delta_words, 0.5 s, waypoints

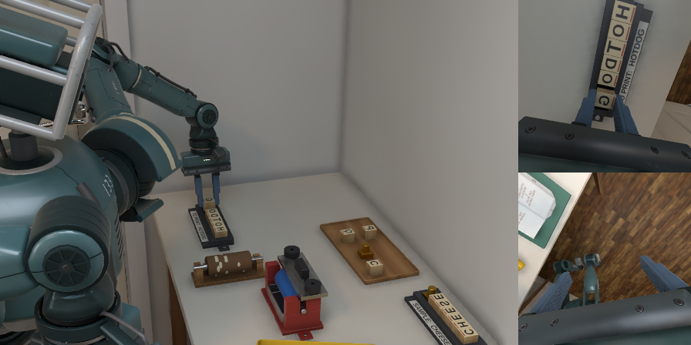R -149 499 493, 0 100 0, -43 0 -90, 110. L -122 784 1531, 5 99 -13, -97 2 -26, 27. Base. Camera 830, 0 42 91, 100 0 0

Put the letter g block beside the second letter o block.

L right 2 down 4 near 4 tipaway 0 close 6 B500500500
